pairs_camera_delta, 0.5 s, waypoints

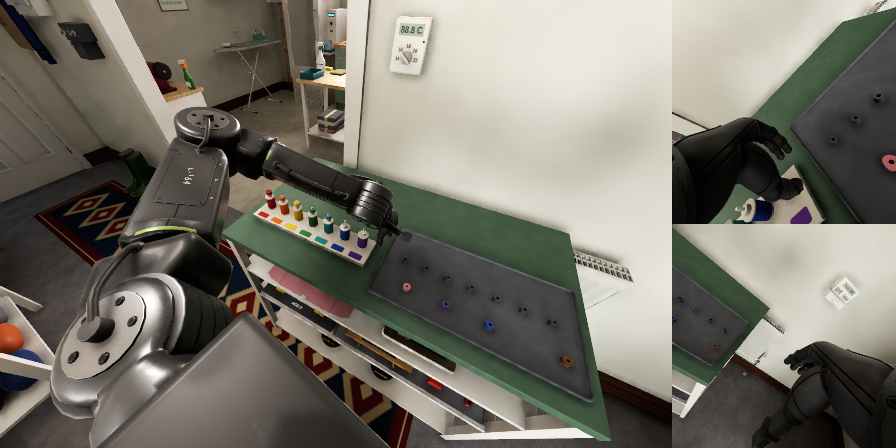R 536 255 138, 0 70 72, 61 -57 55, 81, tips 13 -10 103, 18 89 104, 3 90 105, -11 90 102, -24 88 86. L 125 34 584, 0 70 72, -56 60 -58, 32, tips 13 -16 105, 20 -62 105, 6 -61 105, -9 -34 56, -18 -32 50. Base. Head 38 46. Camera 561, 0 -70 -72

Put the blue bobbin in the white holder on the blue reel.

R: position x=+1 y=+1 z=+0 | L: position x=+161 y=+89 z=-87 rotation rx=+0.0 ry=+7.7 rz=+7.7 grip=+1 thumb thumb_x=+0 thumb_y=+0 thumb_z=-1 index index_x=+0 index_y=+0 index_z=+0 middle middle_x=+0 middle_y=+0 middle_z=+0 ring ring_x=+0 ring_y=+0 ring_z=+0 little little_x=+0 little_y=+0 little_z=-1 | base forward=+0 left=+0 turn_left=+0.0 | head pan=-0.1 tilt=+0.0
